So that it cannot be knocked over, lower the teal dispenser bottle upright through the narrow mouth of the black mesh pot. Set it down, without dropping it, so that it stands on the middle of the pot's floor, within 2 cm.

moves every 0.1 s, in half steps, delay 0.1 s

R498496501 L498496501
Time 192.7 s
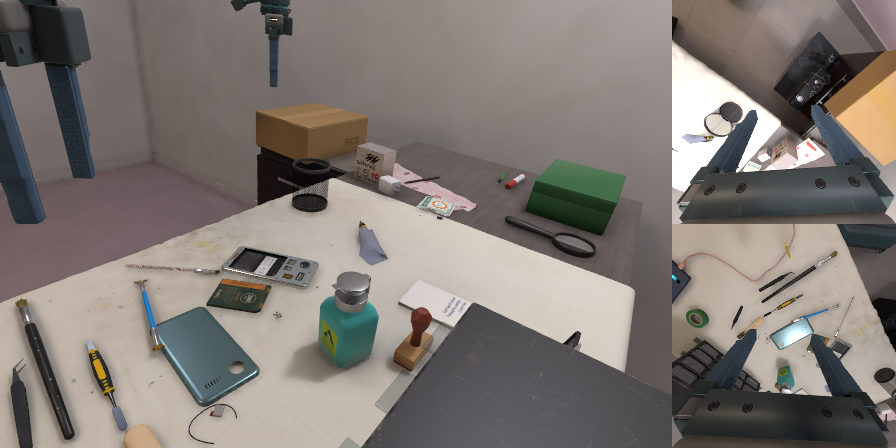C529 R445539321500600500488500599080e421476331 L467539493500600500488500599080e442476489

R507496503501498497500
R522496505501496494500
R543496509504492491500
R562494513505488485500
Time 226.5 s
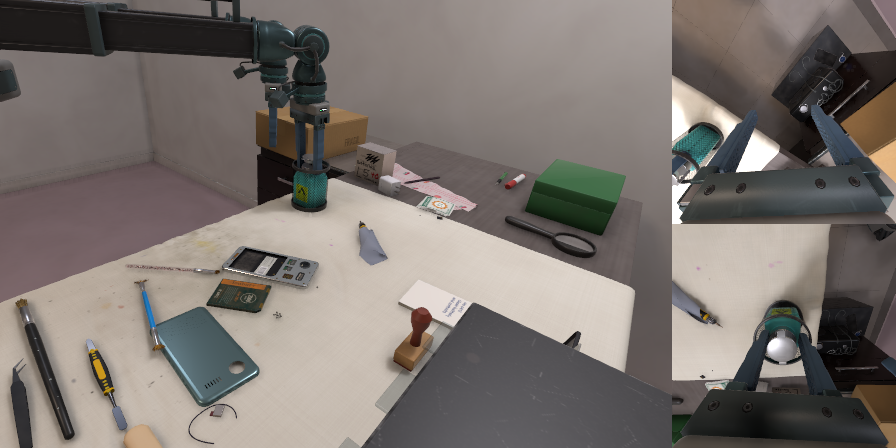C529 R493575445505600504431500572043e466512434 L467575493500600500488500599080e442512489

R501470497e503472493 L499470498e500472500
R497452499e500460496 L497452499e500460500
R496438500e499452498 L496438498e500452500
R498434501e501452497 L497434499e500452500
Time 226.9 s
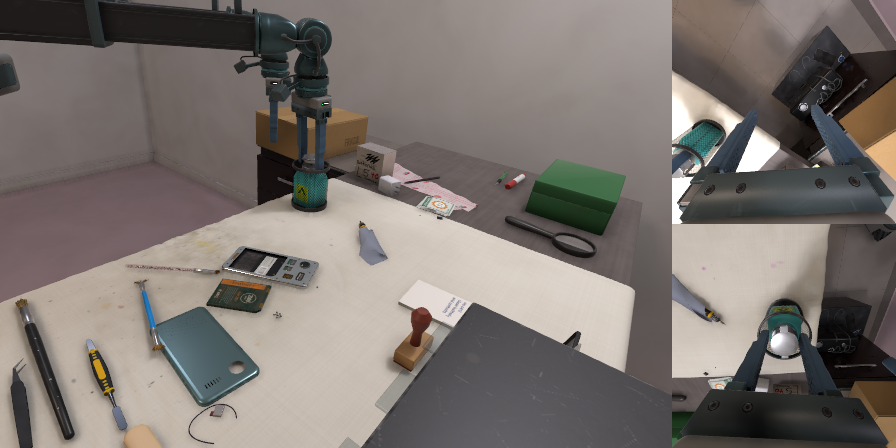C529 R494570444505600505431500572044e466507434 L467570493500600500488500599080e442507489

R500436500e501454497 L499436498e502454499
R499438498e502454499 L498438501e503454501
R497436499e502454499 L498436501e503454501
R497436499e502454499 L497436499e501454502
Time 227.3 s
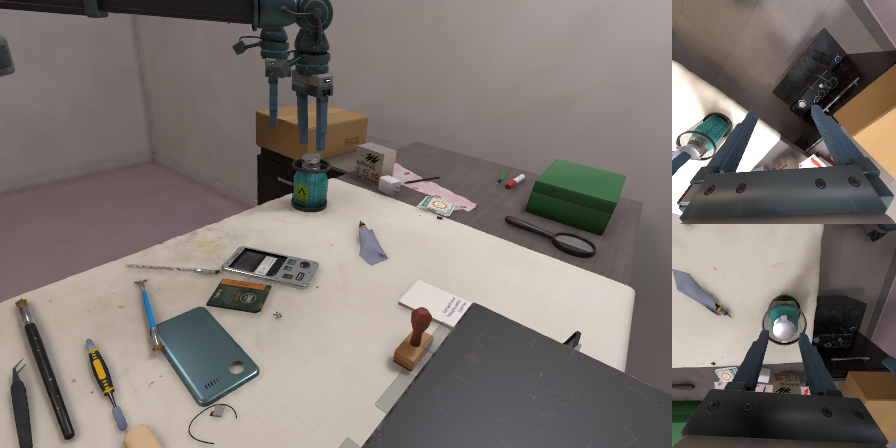C529 R494560445505600505431500572044e466497434 L467560493500600500488500599080e442497489

R498444501e503454501 L499444498e502454499
R498458501e504462502 L499458498e503462501
R497476499
R499492498
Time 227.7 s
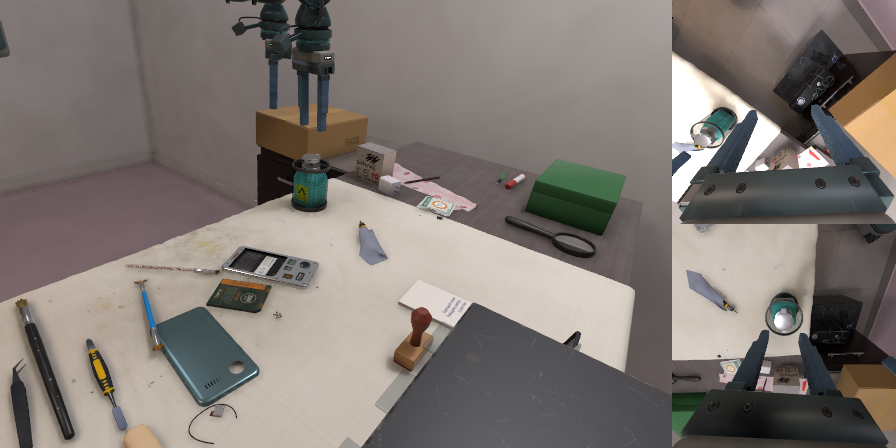C529 R494551445505600505431500572044e466488434 L467551493500600500488500599080e442488489

hold
hold
R497494499
hold
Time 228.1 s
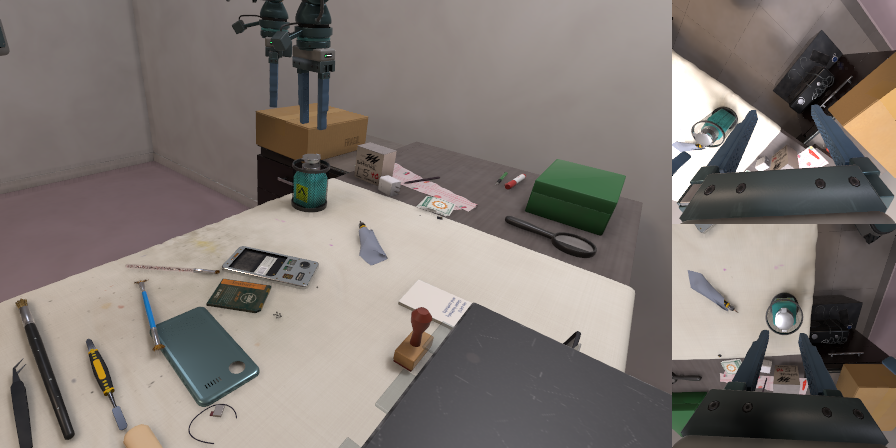C529 R494550445505600505431500572044e466487434 L467551493500600500488500599080e442487489

hold
hold
hold
hold
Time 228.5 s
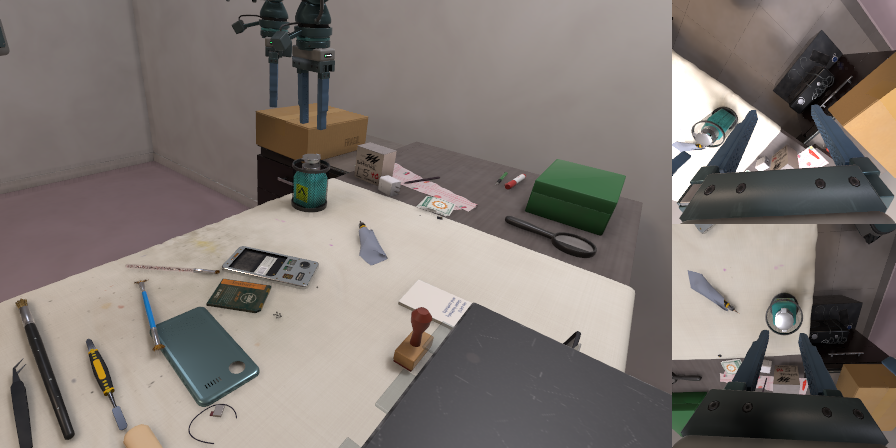C529 R494550444505600505431500572044e466487434 L467551493500600500488500599080e442487489

hold
